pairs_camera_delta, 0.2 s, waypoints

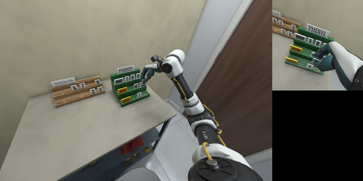R 49 -62 586, -38 77 52, -42 -64 64, 0, tips 15 39 124, 24 54 125, 7 53 125, -10 43 56, -22 42 51. Base. Head -28 35. Camera 513, 5 -76 -65

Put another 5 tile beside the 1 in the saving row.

position x=+4 y=-9 z=-1 rotation rx=+0.0 ry=-0.4 rz=-0.3 grip=+1 thumb thumb_x=+1 thumb_y=+13 thumb_z=-4 index index_x=-1 index_y=-5 index_z=-2 middle middle_x=-1 middle_y=-8 middle_z=-4 ring ring_x=+0 ring_y=+0 ring_z=+0 little little_x=+1 little_y=-1 little_z=+0
